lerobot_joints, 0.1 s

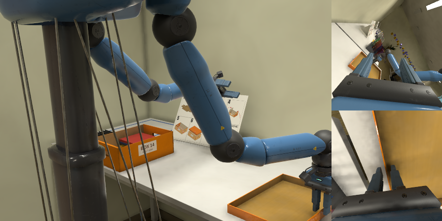R joints 29 17 75 0 -91 -29, 482 -440 36, 1 0 -100, 1 100 0, 24. L joints 5 42 50 90 -98 137, 655 45 351, -5 -100 0, -71 3 70, 70. Torso joints 740. Base. Camera -568 -896 617, 65 73 -22, 74 -67 -5
{"right_j1.pos": 29.4, "right_j2.pos": 16.7, "right_j3.pos": 75.0, "right_j4.pos": 0.4, "right_j5.pos": -91.3, "right_j6.pos": -28.9, "right_grip.pos": 25, "left_j1.pos": 5.1, "left_j2.pos": 41.7, "left_j3.pos": 50.4, "left_j4.pos": 90.3, "left_j5.pos": -97.8, "left_j6.pos": 136.6, "left_grip.pos": 75, "t1.pos": 739.9, "forward.pos": 0.0, "left.pos": 0.0, "turn_left.pos": 0.0}

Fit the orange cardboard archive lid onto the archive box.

{"right_j1.pos": 29.0, "right_j2.pos": 17.4, "right_j3.pos": 71.5, "right_j4.pos": -0.2, "right_j5.pos": -89.0, "right_j6.pos": -28.5, "right_grip.pos": 0, "left_j1.pos": 5.2, "left_j2.pos": 41.6, "left_j3.pos": 50.6, "left_j4.pos": 90.4, "left_j5.pos": -97.8, "left_j6.pos": 136.7, "left_grip.pos": 75, "t1.pos": 739.9, "forward.pos": 0.0, "left.pos": -0.1, "turn_left.pos": 0.0}
